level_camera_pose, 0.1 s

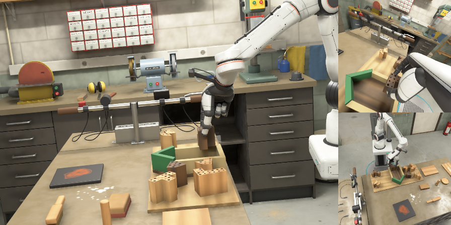R 84 435 1600, -27 96 0, 0 -1 100, 32, tips 21 31 176, 21 104 178, 9 64 90, -15 60 80, -31 59 72. Base. Camera 584, -2 22 97, 100 9 0
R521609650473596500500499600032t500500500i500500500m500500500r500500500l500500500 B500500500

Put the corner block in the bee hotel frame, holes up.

R521609650474596500500500600017t503532492i504468492m500499500l501500500
